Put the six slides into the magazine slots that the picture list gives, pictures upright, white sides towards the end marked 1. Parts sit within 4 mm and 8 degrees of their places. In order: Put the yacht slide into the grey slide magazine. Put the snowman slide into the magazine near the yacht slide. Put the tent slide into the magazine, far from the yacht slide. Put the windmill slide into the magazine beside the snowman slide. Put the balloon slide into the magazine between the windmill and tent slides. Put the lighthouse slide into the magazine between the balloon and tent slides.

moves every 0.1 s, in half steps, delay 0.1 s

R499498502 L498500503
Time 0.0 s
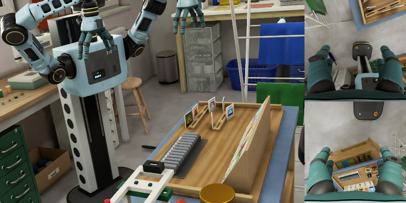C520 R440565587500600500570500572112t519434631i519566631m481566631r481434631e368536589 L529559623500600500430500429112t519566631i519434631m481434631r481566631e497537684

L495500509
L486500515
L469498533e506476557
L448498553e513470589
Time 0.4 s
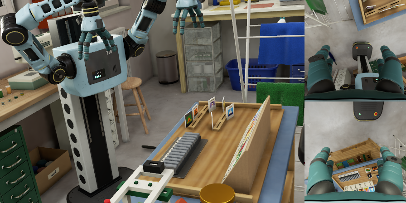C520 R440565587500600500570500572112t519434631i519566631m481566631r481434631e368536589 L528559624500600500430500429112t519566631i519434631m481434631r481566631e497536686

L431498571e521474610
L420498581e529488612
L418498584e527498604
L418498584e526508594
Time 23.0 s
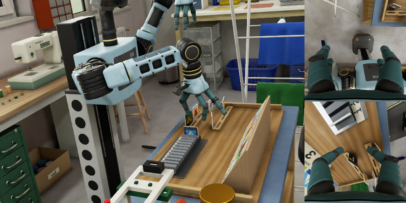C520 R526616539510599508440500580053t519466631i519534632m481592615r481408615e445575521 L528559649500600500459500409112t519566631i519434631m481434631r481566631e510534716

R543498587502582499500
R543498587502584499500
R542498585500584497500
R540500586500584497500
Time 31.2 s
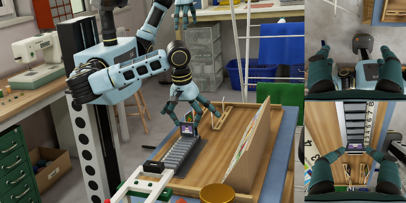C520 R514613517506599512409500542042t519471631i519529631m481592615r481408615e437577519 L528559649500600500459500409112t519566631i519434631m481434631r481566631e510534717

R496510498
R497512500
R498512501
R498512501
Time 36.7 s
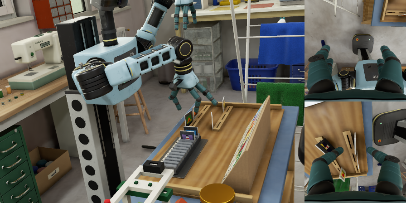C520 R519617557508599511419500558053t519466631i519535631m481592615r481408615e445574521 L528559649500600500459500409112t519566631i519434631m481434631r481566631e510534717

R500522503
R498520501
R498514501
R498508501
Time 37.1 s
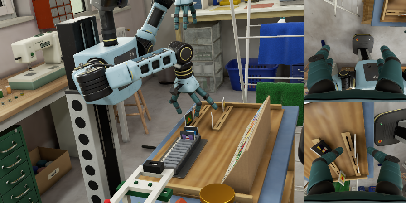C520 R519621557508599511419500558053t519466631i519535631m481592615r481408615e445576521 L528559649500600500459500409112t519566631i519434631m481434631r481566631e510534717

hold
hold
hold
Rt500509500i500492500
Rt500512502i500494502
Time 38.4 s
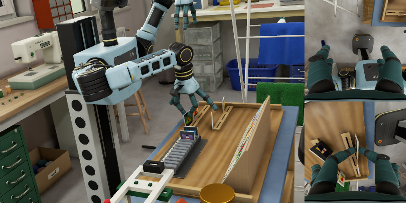C520 R519622557508599511419500558003t519494630i519513631m481592615r481408615e445576521 L528559649500600500459500409112t519566631i519434631m481434631r481566631e510534717

Ri500491498
Rt500501499i500490497
Rt500503498i500489496
Rt500505498i500488495
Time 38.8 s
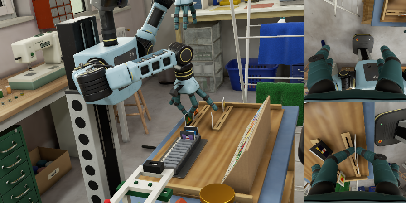C520 R519622557508599511419500558000t519492631i519508630m481592615r481408615e445576521 L528559649500600500459500409112t519566631i519434631m481434631r481566631e510534717

R498492501t500507497i500487494
R498482501t500509497
R498464501t500511496
R497444500
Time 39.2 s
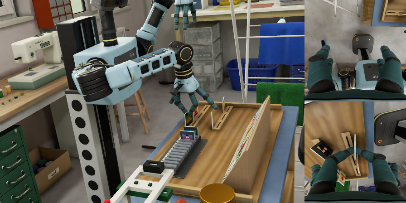C520 R519620557508599511419500558000t519493631i519507630m481592615r481408615e445576521 L528559649500600500459500409112t519566631i519434631m481434631r481566631e510534717

R497430490500506500500
R493424472500514500500
R487432443500530500500
R479448408500546500500
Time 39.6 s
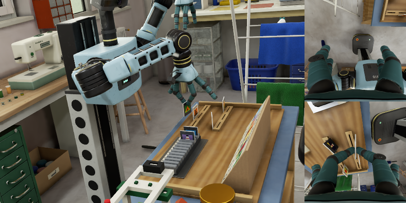C520 R518609554509599511422500562000t519494631i519508631m481592615r481408615e445573522 L528559649500600500459500409112t519566631i519434631m481434631r481566631e510534717

R472468378500560500500
R468484358500570500500
R465494347498576501500e446506490
R464500343498578501500
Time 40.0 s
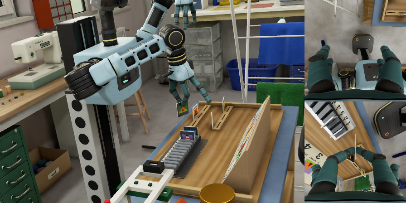C520 R514603534512599508448499585000t519494631i519508631m481592615r481408615e437573520 L528559649500600500459500409112t519566631i519434631m481434631r481566631e510534717

R461500343498578501500
R460500341498578501500
R457504341497578500500
R458512343497578500500
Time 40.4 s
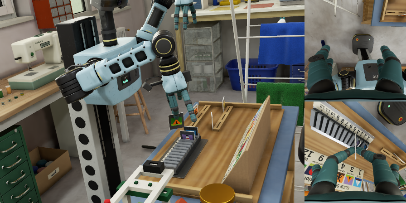C520 R509603510514599503485499599000t519494631i519508631m481592615r481408615e430574519 L528559649500600500459500409112t519566631i519434631m481434631r481566631e510534716

R460524354496572501500
R464538372497564503500
R471542402496550501500
R481540436496532501500
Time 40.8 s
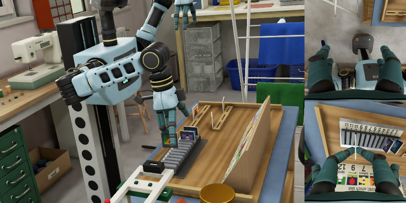C520 R501608482513599497532498595000t519494631i519508631m481592615r481408615e430576518 L528559648500600500459500409112t519566631i519434631m481434631r481566631e510534716

R489528468497516500500
hold
hold
R498500501497502500500
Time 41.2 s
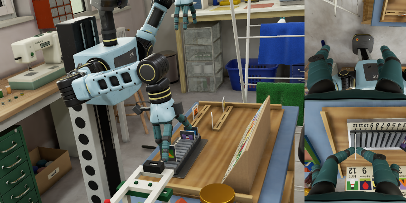C520 R499612475513599495541499591000t519494631i519508631m481592615r481408615e430577518 L528559649500600500459500409112t519566631i519434631m481434631r481566631e510534716

hold
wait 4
R501496504
hold
hold
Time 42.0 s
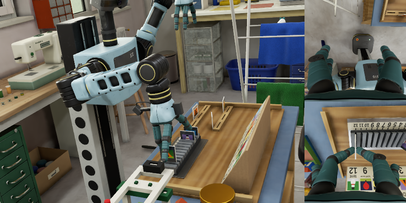C520 R499613475513599494542500591000t519494631i519508631m481592615r481408615e430577518 L528559649500600500459500409112t519566631i519434631m481434631r481566631e510534716

hold
R498498504
R497500505499500498500
R497502505497500497500
R495506504
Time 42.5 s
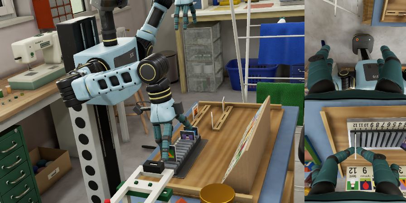C520 R500613476513599494542500591000t519494631i519508631m481592615r481408615e429577518 L528559649500600500459500409112t519566631i519434631m481434631r481566631e510534716

R497508503497500497500
R497512503
R497512503
R497512503
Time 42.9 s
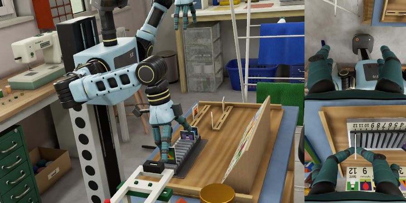C520 R499614476514599492542501591000t519494631i519508631m481592615r481408615e427578518 L528559649500600500459500409112t519566631i519434631m481434631r481566631e510534716

R500512503
R500512503
R500512503
R498512501
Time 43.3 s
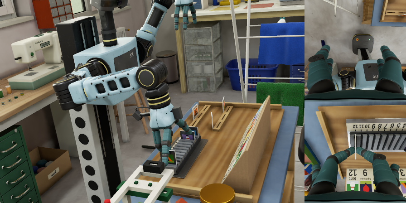C520 R499617476515599492542501591000t519494631i519508631m481592615r481408615e427579518 L528559649500600500459500409112t519566631i519434631m481434631r481566631e510534716

R498512501
R498496501t500501499i500496498
Rt500502498i500493496
Ri500491495
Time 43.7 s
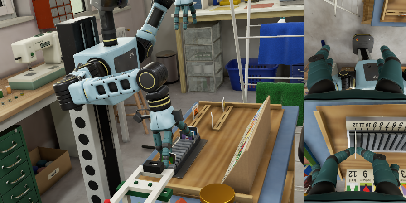C520 R499618476514599492542501591000t519494631i519508631m481592615r481408615e427580518 L528559649500600500459500409112t519566631i519434631m481434631r481566631e510534716

R498496504t500505497i500489495
Rt500507496i500488494
Rt500510496i500487494
hold
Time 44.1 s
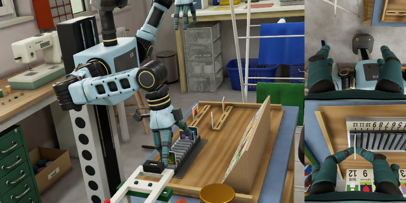C520 R499617476515599492542501591000t519493630i519507630m481592615r481408615e426580518 L528559649500600500459500409112t519566631i519434631m481434631r481566631e510534716

R498494501
R500490503
R500484503
R500480503
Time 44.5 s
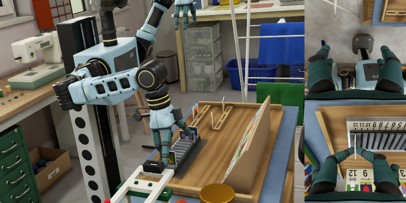C520 R499617476515599492542501591000t519493630i519507630m481592615r481408615e427579518 L528559648500600500459500409112t519566631i519434631m481434631r481566631e510534716

R498476501
R498478501
R498482504
R498488504
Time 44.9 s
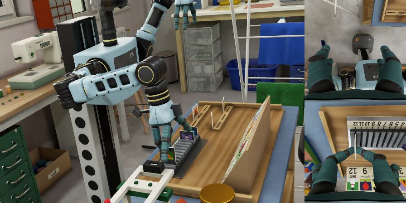C520 R499613476515599492542501591000t519493630i519507630m481592615r481408615e427579518 L528559649500600500459500409112t519566631i519434631m481434631r481566631e510534716

hold
hold
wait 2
R498500504499500498500
R495502504497502497500
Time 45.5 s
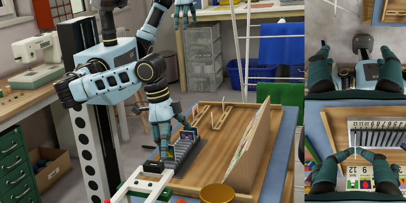C520 R499612476515599492542501591000t519493630i519507630m481592615r481408615e427578518 L528559649500600500459500409112t519566631i519434631m481434631r481566631e510534716

R495506504
R494510502
R497512503
R498512504500502500500
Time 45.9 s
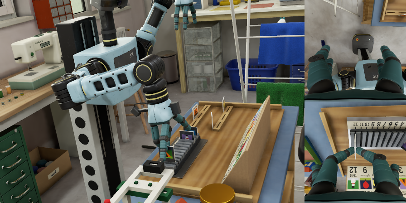C520 R499613476516598491543501590000t519493630i519507630m481592615r481408615e426579518 L528559649500600500459500409112t519566631i519434631m481434631r481566631e510534716

R500508503
hold
R498500501
hold
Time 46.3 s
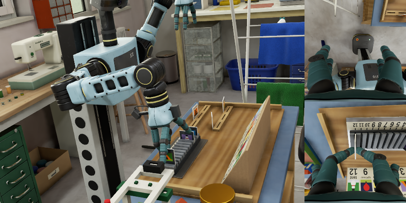C520 R499615476516598491544501590000t519493630i519507630m481592615r481408615e425580518 L528559649500600500459500409112t519566631i519434631m481434631r481566631e510534716

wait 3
R500500503
R500502503
R500506503499500498500
R500508503
